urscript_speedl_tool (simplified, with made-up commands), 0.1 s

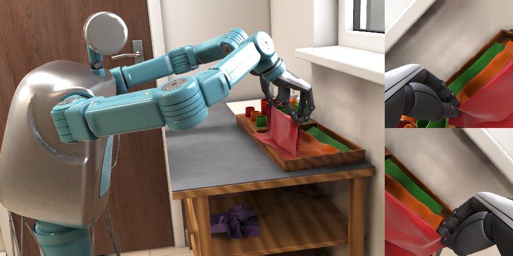R 249 306 1074, 0 100 0, 99 0 15, 0, tips 12 45 122, 22 52 124, 3 56 125. L 221 307 1262, 0 100 0, -99 0 -15, 0, tips 14 -45 125, 23 -54 125, 4 -52 126. Base. Camera 442, -2 28 96, 100 9 0

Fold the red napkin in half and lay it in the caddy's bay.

right: speedl(in_tool([0.000, 0.016, 0.015, 0.00, 0.00, 0.00]), a=5)
right: rq_move(255)
right: set_thumb([0.000, 0.000, 0.000])
right: set_index([0.000, 0.000, 0.000])
right: set_middle([0.000, 0.000, 0.000])
left: speedl(in_tool([0.001, -0.015, 0.019, 0.00, 0.00, 0.00]), a=5)
left: rq_move(255)
left: set_thumb([0.000, 0.000, 0.000])
left: set_index([0.000, 0.000, 0.000])
left: set_middle([0.000, 0.000, 0.000])
set_base([0.000, 0.000, 0.00])
